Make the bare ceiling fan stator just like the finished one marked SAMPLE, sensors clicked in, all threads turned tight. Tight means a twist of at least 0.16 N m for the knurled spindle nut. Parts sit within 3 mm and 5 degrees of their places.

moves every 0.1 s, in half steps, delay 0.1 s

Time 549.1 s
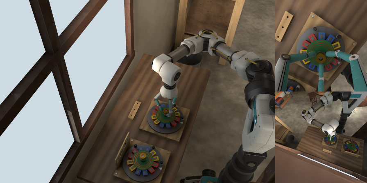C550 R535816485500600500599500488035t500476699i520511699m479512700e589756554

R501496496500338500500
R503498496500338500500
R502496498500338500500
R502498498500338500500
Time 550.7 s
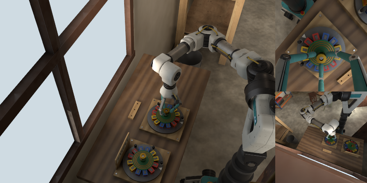C550 R535816485500600500400500506035t500476699i520511699m479512700e588751555

hold
hold
hold
R500498498500502500500t500502500i498499500m503498500
R500498500500504500500t500504500i496498500m505497500
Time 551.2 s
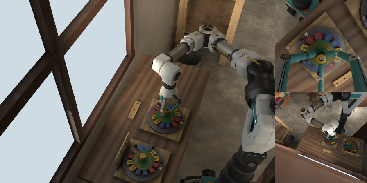C550 R535816485500600500400500501034t500477699i520511699m480512700e588751555

R500498500500506500500t500504500i496498500
R500498498502510500500t500504500i496498500m505497500
R500498498502520500500t500504500i500501500m501500500
R501498496502538500500t500501500i497499499m502499499
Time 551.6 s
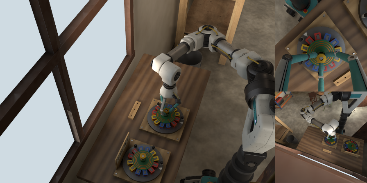C550 R535816485500600500400500505026t500481699i518510700m484510700e588751555

R500498498500574500500t500504498i492496497m507495497e506498503
R502498498500610502500t500508497i486493495m513492495
R502498498500638502500i488495496m510492496
R503498496500652502500t500506499i491497498m507494498
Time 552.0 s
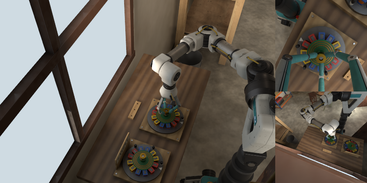C550 R535816485500600500409500542024t500481699i517509699m485510699e588751555

R503498496500658500500m507493498
R503496496500660500500
R502498498500662500500i491496497
R502498498500662500500
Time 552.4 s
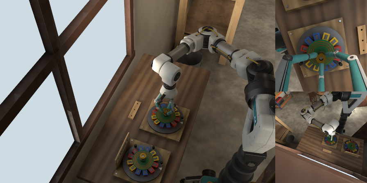C550 R535816485500600500479500598024t500481699i517509699m485510700e588753555

R501498496500662502500e506506501
R501498496500660500500
R501498496502660500500
R500498498500660500500
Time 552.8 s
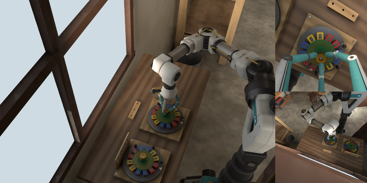C550 R535816485500600500558500581024t500481699i517509699m485510700e588754554

R500498498502662500500t500506498m507492497
R502498498500662502500
R500498498502662500500
R500498498500662502500
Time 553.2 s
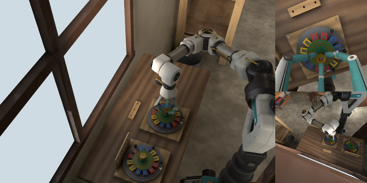C550 R535816485500600500598500521024t500481699i517509699m485510700e588756554

R500498498500662500500
R500498498500662500500t500508497i489498497m506487496e508508501
R502498498500662500500t500509497i487499497m505483495
R500498498500656500500m507483495
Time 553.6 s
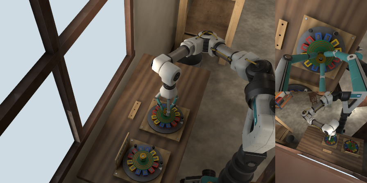C550 R535816485500600500581500441023t500482698i517505699m486511700e589758553

R503498496502630500500i486504497
R501498496500600500500i485508498
R503498496500464500500
hold
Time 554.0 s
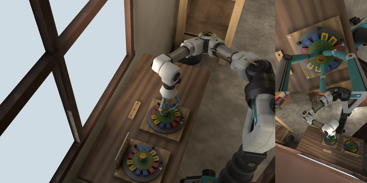C550 R535816485500600500529500404024t500482698i518501698m488514699e589760553

hold
hold
hold
R499498496500498500500t500514496i479503494m518478491
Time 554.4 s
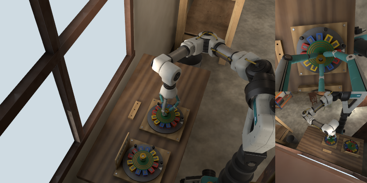C550 R535816485500600500556500417023t500482698i516505699m484511699e589759553

R497498493500502500500t500521492i470498489m526473485
R497498493500506500500t500521492i469498489m527472485
R497498493500508500500
R497496493500516502500i469499489m525472486
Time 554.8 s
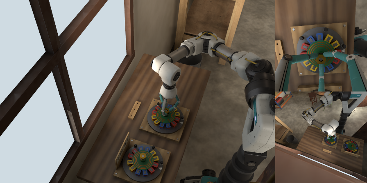C550 R535816485501600500555500417022t500483698i515505698m484511699e589759553

R497496493500524502500i468500489
R499496494500524502500m524471486
R501498496500498500500i467502488m524469485
hold
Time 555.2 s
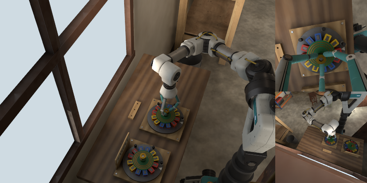C550 R535816485500600500547500412022t500484698i515504698m485512699e589759553

Ri467504489m523468485
hold
Rt500520493i467504489m523467485
Rt500515495i478497492m522481490
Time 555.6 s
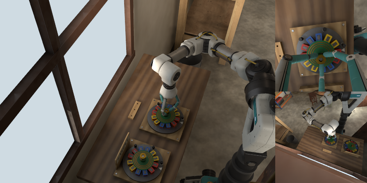C550 R535816485501600500552500415022t500483698i515504698m485512699e589759553

R501496496t500505498i492501498m506491497
Rt500499500i500501500m499500500
R501494496t500499500i501501500m498500500
Rt500499500i501502500m498500500
R501496496t500498500i501502500m498500500
R503494496t500494500i505505500m495502500
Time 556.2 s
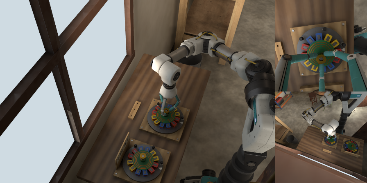C550 R535816485500600500552500415028t500481698i519506699m482513700e589759553

R503478496t500489501i509510500m492503500
R505454497t500492501
R513422494t500495501i504505501m496501500e493452509
R524396489e494428515
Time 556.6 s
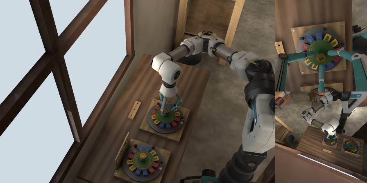C550 R535811485500600500552500415048t500471699i527515699m474516700e588757553

R545386480e497412518
R563388473e502406516
R575406469e506422513
R578422467e508434511
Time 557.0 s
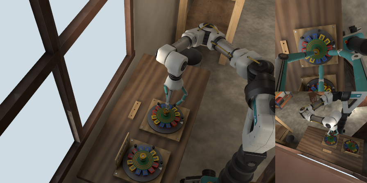C550 R543795482500600500552500415048t500470699i527515700m474516700e586744555

R571440470e513442510
R560454475e511458508
R541470482e511472506
hold
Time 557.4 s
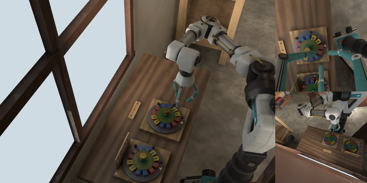C550 R552787479500600500552500415048t500470699i527515700m474516700e587737556

hold
hold
hold
hold
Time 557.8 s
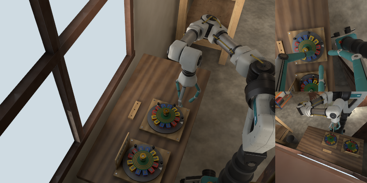C550 R554786478500600500552500415048t500470699i527515700m474516700e587736556

hold
hold
hold
hold
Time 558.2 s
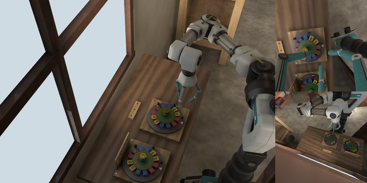C550 R554786478501600500552500415048t500470699i527515700m474516700e587736556

hold
hold
hold
hold
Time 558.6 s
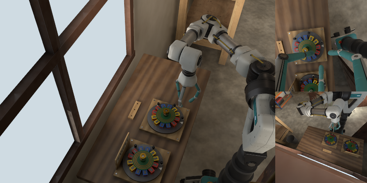C550 R554786478501600500552500415048t500470699i527515700m474516700e587736556

done
